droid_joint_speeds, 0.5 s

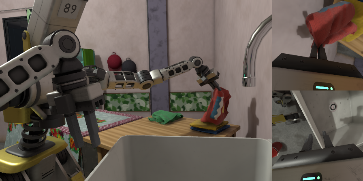R joints 69 58 -42 126 -87 112 -27, 361 -227 236, 14 10 -98, 99 1 15, 34. L joints 76 56 -37 40 43 -68 53, 576 680 236, 52 40 -76, -85 30 -43, 5. Torso joints 307. Base. Camera 654 -608 400, -40 91 -12, 91 40 -5

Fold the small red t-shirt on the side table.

[0.00, 0.00, 0.00, 0.00, 0.00, 0.00, 0.00, 0.69, 0.20, -0.05, -0.02, -0.12, -0.07, -0.10, -0.09, 0.98, 0.000, 0.000, 0.000, 0.000]
